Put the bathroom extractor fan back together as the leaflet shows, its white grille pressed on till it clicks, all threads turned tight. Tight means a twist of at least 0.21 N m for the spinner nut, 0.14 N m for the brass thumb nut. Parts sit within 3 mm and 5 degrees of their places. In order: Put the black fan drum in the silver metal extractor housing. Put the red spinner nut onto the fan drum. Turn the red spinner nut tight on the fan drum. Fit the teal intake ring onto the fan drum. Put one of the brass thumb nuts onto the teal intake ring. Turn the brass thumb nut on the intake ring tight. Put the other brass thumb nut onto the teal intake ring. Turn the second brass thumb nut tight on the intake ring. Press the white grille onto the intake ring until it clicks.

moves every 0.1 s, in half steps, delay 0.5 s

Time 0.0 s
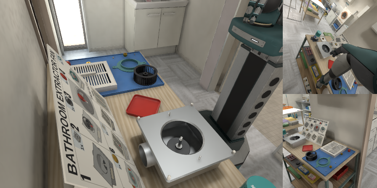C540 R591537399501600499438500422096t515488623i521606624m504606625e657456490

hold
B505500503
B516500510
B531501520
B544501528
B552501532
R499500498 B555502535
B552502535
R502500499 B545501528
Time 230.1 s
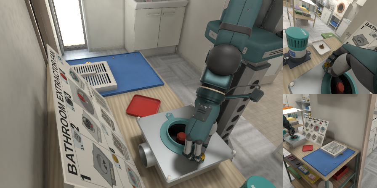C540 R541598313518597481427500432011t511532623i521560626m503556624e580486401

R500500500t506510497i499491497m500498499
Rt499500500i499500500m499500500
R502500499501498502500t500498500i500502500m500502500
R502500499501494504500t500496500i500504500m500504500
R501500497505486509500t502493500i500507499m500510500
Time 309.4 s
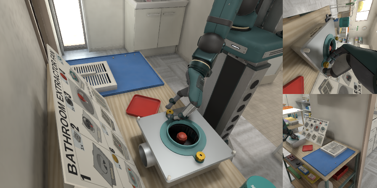C540 R528597350433574495514506401026t515526624i521567625m504567625e579475414

R493498498493528468500t501509498i500494499m500499499
R490498497489548451500t501510498i500493499
R487498498484568436500t501507498i499496499
R485498501475582435500t502507498i499495498
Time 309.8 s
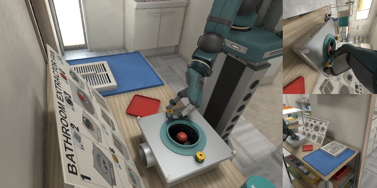C540 R528598350435576496513505401018t515530625i521563625m504562625e579475414

R486500503468588439500t502508498i499494498m500498499
R487500506461592444500t502509498
R491500510454592448500t503511497i500493498m500498499
R491502511449590452500t503512497i499492498
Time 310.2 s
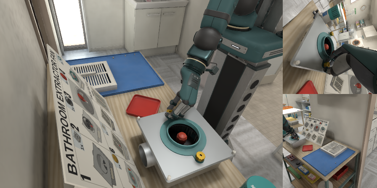C540 R528598350461592506484499401015t514531624i522561625m504561625e579475415

R494504513444588456500i499491497
R498504513441582459500m500497500
R498504513445568464500
R499504509465540478500
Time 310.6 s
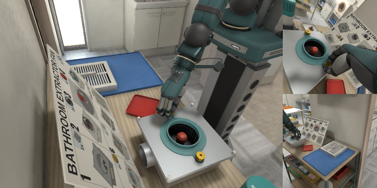C540 R527598350507599490425498434014t514532624i521561625m504560624e576475417

R501502504489514491500
hold
hold
R502502499504496501500t502511497i500495498m500497499
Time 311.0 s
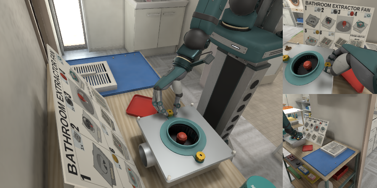C540 R527598351516580442401512490014t515531624i521561625m504561624e574476417

R502502499510490505500t501504499i500498499m500499499
R501502497521476512500t500499500i500501500m500501500
R502500493534460520500t500497500i500503500m500504500
R502498489547438532500t499495500i500505500m500506501
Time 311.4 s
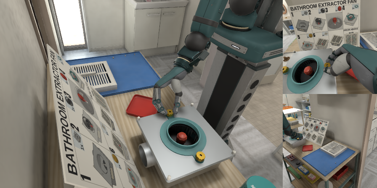C540 R527598351513572432402518500015t514530625i521560625m504561625e573477417

R502496487554422540500m500506501
R504496486554412545500
R509496489551410548500t500500499
R512498492544408553500i500501500
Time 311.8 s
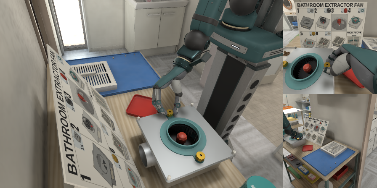C540 R527598351516581443401512489017t515529625i521562625m504560624e573476417

R513500494539408556500t501501500
R513500495530412564500
R515502499524416568500
R511502502517430566500
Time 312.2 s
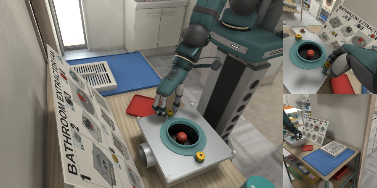C540 R527598351507599488423498436027t514524625i521566625m504567625e575475417

R510502503511448556500
R505502502505472532500
R503502501502490512500
hold
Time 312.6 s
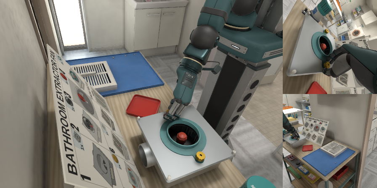C540 R528598350462592506482499402026t515525624i521567625m504567625e578475416

Ri500501501
Rt500505500i500496501m500496501
Ri500496500m500496500
R498502501499502498500t500505500i500494500m500495500
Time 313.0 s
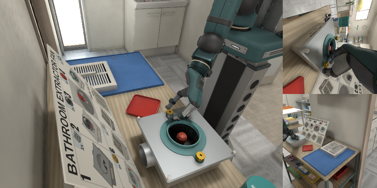C540 R528598350434575495514505401026t515526624i521567625m504567625e579475414

R498500501501504496500t500502500i500494500m500494500
R498500501499506492500t500503499i500498499m500499500
R496500499498516482500t500508498i500495498m500499499
R493498498495528468500t501512496i500493497m500499498
R490498497489548451500t501510497m500499499
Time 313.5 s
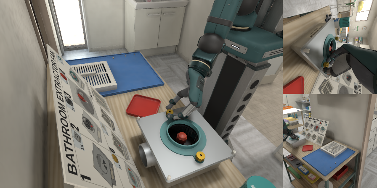C540 R528598350433574495514506401020t515529625i521564626m504564626e579476414

R489498498482570436500t502507498i500495498
R487498500475582435500
R486500503470588438500
R487500506461592444500t503508498i499494498
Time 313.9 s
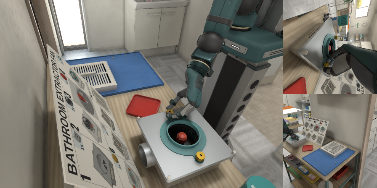C540 R528598350439579498508504400016t515530624i521562625m504561625e579475414

R491500510454592448500t504510497i499493498
R493502511449590452500t504511497i499492498m500498499
R496504512444586456500
R498504513441580459500i499491497
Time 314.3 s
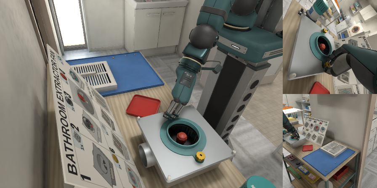C540 R528598350480598506461497408015t514531624i521562625m504561624e577475416

R499504511445568464500
R501502508465540478500
R501502502487514492500
R500502500
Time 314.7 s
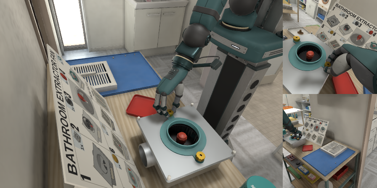C540 R527598351515595473410502456014t514532624i521562625m504560624e575475418

Rt505513497i500493498
Rt504510498i500495499m500498500
R501502497504496501500t501503499i500498499m500499500
R501500497510492503500t500499500i500501500m500501500
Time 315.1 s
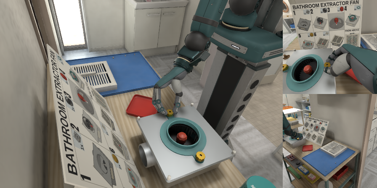C540 R527598352514573433401517499015t514531624i520561625m504562624e573477417

R501500496521478512500t500497500i500503500m500504500
R501498491532460520500t500497500i500503500
R501496489547440532500m500504501
R502496487554422540500i500502500
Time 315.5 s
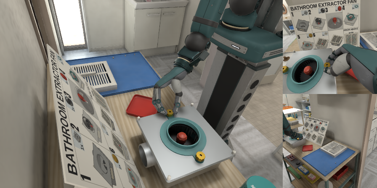C540 R527598352513573433402517499016t514530624i521561625m505561624e573477417

R504496486554412545500t501499500i500502500m500501501
R507496489551408548500i500502500m500502501
R512498492544408553500i500502500
R513500494537410557500t501500500
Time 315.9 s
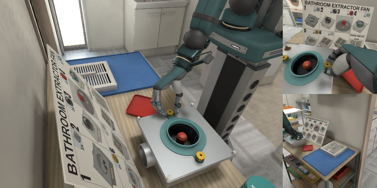C540 R527598351517586452403508479022t514527624i521564625m505564624e574476417

R514502497530412564500
R515502499525416567500
R513502502517430566500
R510502503509448556500
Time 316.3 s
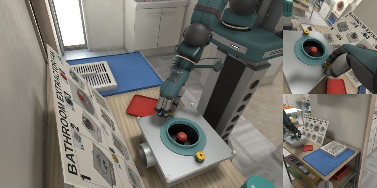C540 R527598350499600498436498423025t514526624i521566625m505566625e576475417

R505502502505472534500
hold
R500502500501498502500
Ri501501501
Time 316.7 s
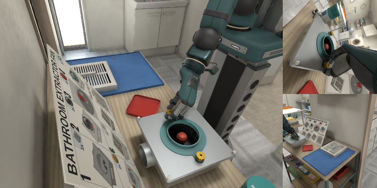C540 R528598350450587503496501400026t515526624i521567625m505567625e578475415

hold
Rt500505500i501496500m500496500
R501502502501502497500i500495500
Rt500505500i500495500m500496500
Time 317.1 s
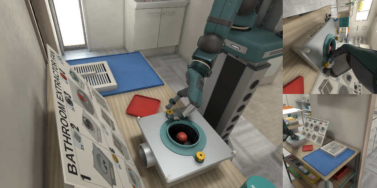C540 R528598350433574494514505401026t515526624i521567625m505567625e579476414

R498500501501504496500t500499500i500495500m500496500
R497500499499506492500i500499500m500496500
R495500498498516482500t501504499i500497499m499500500
R493500498495528468500t501511497i500495498m500500499
R489498499489548451500t502515496i500493498m500499499
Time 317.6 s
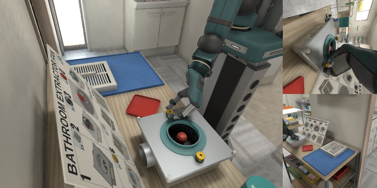C540 R529598350434575495514506401019t515529624i521563625m505564625e579476414

R487498498483568438500t501510497i500495498m500499499
R485498499475582435500t502508498
R486500503468588437500t502509498i499494498
R487500506461592444500t503510497i499493498m500498499
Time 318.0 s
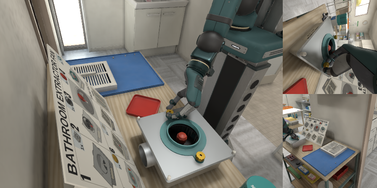C540 R528598350442582499505503400017t515529624i521561625m504561625e579475414

R491502510454592448500t503512497i499492498
R491502511449590452500
R494504513444588456500t503511497
R496504514441582459500
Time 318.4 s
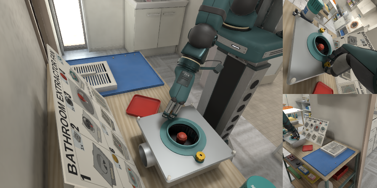C540 R528598350487599504453497412014t514531624i522561625m504561624e577475416

R498504513445568464500t502509498i499493498m500499500
R499502509467540478500t502508498i499495498
R501502504489514491500t503510497i499494498
Rt504512497
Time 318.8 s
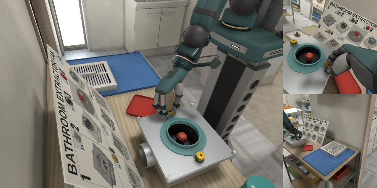C540 R527598351516593466407503463013t514532624i521561625m504560624e575475417

Rt504514496i500493498m500497500
Rt503510497i500495498m500498500
R500502500504496501500t501503499i500498499m500499500
R502502499510490503500t500499500i500501500m500501500
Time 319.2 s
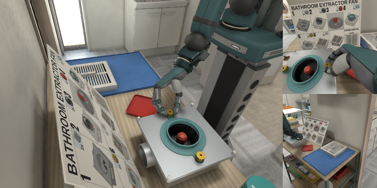C540 R527598351513573433402518499016t514530624i521561625m504562624e573477417

R501500496521476512500t500497500i500504500m500504500
R500498494532460520500t500496500i500504500m500505500
R501496489547440532500
R504496486554422540500i500503500
R506496485554412545500m500501501
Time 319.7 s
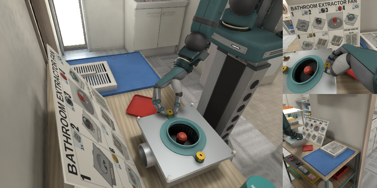C540 R527598351514573433402517499016t514530624i521561625m504561624e573477417

R507498489551408548500t501500500m500501501
R509498490544408553500
R513500494539410556500
R514500497530412564500
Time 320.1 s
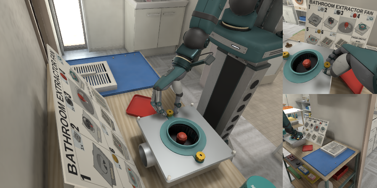C540 R527598351517589458404505472024t514526624i521565625m504565624e574475418

R515502499524416568500t500501500m500501500
R511502502517430566500
R510504503511448556500
R505502502505472532500
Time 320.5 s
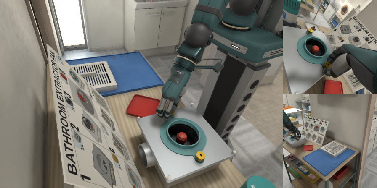C540 R527598350494600501443497418026t515525624i521567625m504567625e576475416

R503502501502490512500
Ri500501500
Ri500501501
Rt500505500i500497501m500495501
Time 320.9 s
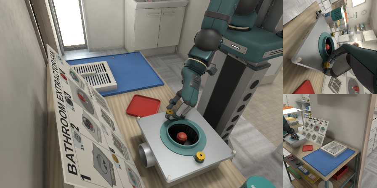C540 R528598350445583501502502400026t515526624i521567625m504567625e579475415

R500500500501502497500m500491500
Rt500505500i501494500m500495500
R498500501499504496500t501500500m500498500
R498500501499506492500t501504499i500496499m500501500
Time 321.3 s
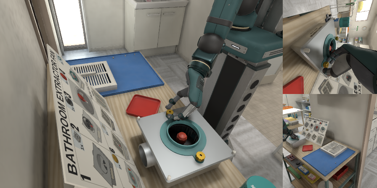C540 R528598350433574494514506401026t515526624i521566625m504568625e579476414

R496500499498516482500t501509497i499494497m500499499
R493500498495528468500t501513496i499492497m500497498
R490498497489548451500t501508498i500495498m500499499
R489498498483568438500t502506499
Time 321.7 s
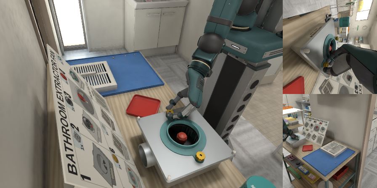C540 R528598350434575495514506401017t515529625i521563626m504561625e579476414

R487498500475582435500t503507498
R486500503470588436500
R487500506461592444500t503509498i499495499m500498500
R491500510454592448500t502509497i499494498
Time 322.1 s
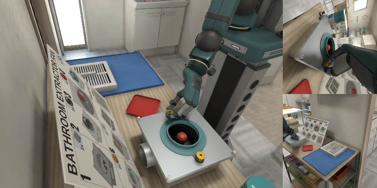C540 R528598350449586502497501400015t514531624i521562625m504560624e579475415

R491502511449590452500t502511497i499493498m500497499
R494504513444588456500
R497504516441580459500t503508498i500494498m500498499
R499504515445568464500t503506499i500496499
